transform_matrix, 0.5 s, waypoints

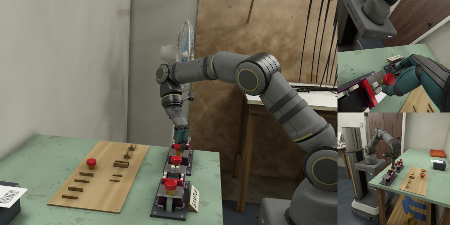R 412 -194 86, 0 0 -100, -37 93 0, 22, tips 13 15 105, 13 64 105, 6 36 62. Base. Camera 386 771 485, 6 -95 -30, -99 -8 6
matrix: -0.929 -0.371 -0.003 0.412 -0.371 0.929 -0.003 -0.194 0.004 -0.001 -1.000 0.086; gripper: 0.022; thumb: 0.013 0.015 0.105; index: 0.013 0.064 0.105; middle: 0.006 0.036 0.062
base: 0.000 0.000 0.000

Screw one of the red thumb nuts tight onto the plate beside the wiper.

matrix: -0.946 -0.325 -0.005 0.412 -0.325 0.946 -0.002 -0.194 0.005 0.000 -1.000 0.086; gripper: 0.011; thumb: 0.013 0.023 0.105; index: 0.013 0.056 0.105
